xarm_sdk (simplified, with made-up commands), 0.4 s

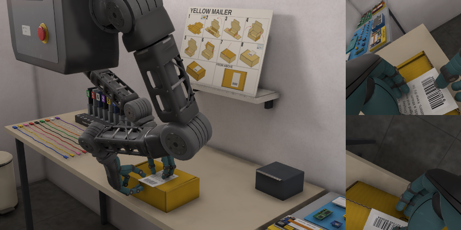R 212 -4 838, 91 -12 -39, -38 5 -92, 26, tips 15 26 124, 24 67 125, 6 67 125, -10 40 66. L 291 -5 845, 0 0 -100, -17 98 0, 36, tips 15 -21 125, 24 -72 125, 7 -73 125, -10 -40 66. Base. Camera -525 -1048 1440, 62 73 -29, 76 -65 -1
right.set_servo_cartesian([211.8, -3.6, 837.7, -112.8, 0.2, -97.7])
right.set_gripper_position(228)
right.move_thumb(15.0, 26.2, 123.9)
right.move_index(24.0, 67.1, 125.4)
right.move_middle(6.3, 66.8, 125.0)
right.move_ring(-10.1, 40.2, 66.3)
left.set_servo_cartesian([290.8, -4.8, 844.8, -180.0, -0.1, -170.1])
left.set_gripper_position(322)
left.move_thumb(15.3, -21.0, 124.7)
left.move_index(23.6, -72.0, 125.1)
left.move_middle(6.6, -72.7, 125.2)
left.move_ring(-10.0, -40.2, 66.0)
base.move(0.0, 0.0, 0.0)

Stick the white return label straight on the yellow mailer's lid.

right.set_servo_cartesian([218.6, -3.1, 846.5, -112.5, 0.6, -97.8])
right.set_gripper_position(230)
right.move_thumb(15.1, 26.0, 123.9)
right.move_index(23.8, 66.9, 125.2)
right.move_middle(6.0, 66.6, 125.0)
right.move_ring(-10.1, 39.7, 65.9)
left.set_servo_cartesian([290.7, -3.6, 843.8, -180.2, -0.1, -170.0])
left.set_gripper_position(321)
left.move_thumb(15.4, -21.1, 124.7)
left.move_index(23.7, -72.3, 125.0)
left.move_middle(6.4, -72.2, 125.5)
left.move_ring(-10.0, -40.6, 66.0)
base.move(0.0, -0.1, 0.0)
